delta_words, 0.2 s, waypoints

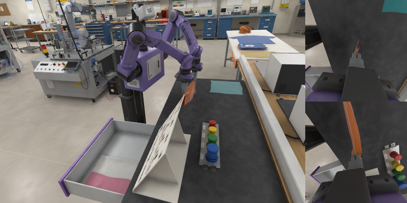R 173 533 1048, -1 100 0, 87 1 -49, 2. L 272 532 1225, -1 100 0, 87 1 -49, 2. Base. Camera 1502, -4 50 87, 100 7 0

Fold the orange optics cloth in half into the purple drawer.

R left 1 tipaway 0 close 2 L left 1 tipaway 0 close 2 B500500447
